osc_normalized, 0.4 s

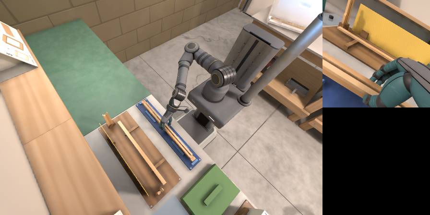R 416 -26 45, 13 30 -94, 99 -4 13, 22, tips 13 20 104, 20 55 106, 5 55 105. Base. Camera 700 190 892, -36 -35 -87, -77 63 6

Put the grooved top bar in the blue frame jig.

[0.003, 0.004, -0.120, 0.020, 0.003, 0.000, 0.82, 0.000, 0.000, 0.000, 0.000, 0.000, 0.000, 0.000, 0.000, 0.000, 0.000, 0.000, 0.000]
